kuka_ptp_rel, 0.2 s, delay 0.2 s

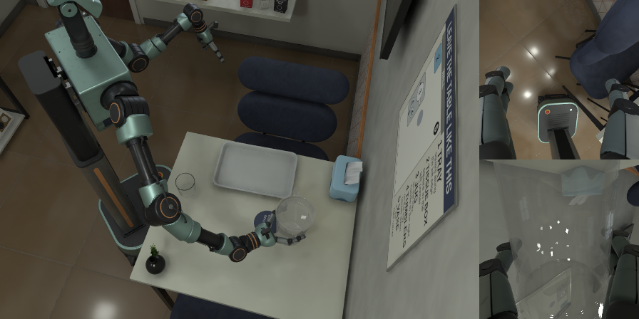R joints -33 60 58 -141 -48 122, 402 -710 155, 99 -11 -8, 11 99 0, 111, tips 0 -62 147, 12 65 147, -12 68 148. L joints 28 1 85 13 -98 95, 610 191 147, 24 -22 -95, 1 -97 23, 126, tips 0 75 145, 12 -74 147, -12 -74 147. Torso joints 742. Base. Camera -57 -1099 1580, 27 44 -86, 84 -54 -1

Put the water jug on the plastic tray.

R: PTP_REL {A1 -0.26, A2 0.10, A3 0.14, A4 0.34, A5 -0.12, A6 -0.18}
R: GRIP(96.0)
L: PTP_REL {A1 -0.13, A2 0.03, A3 0.28, A4 0.04, A5 -0.10, A6 0.03}
SET_base({forward 2.5, left 6.9, turn_left -0.50})
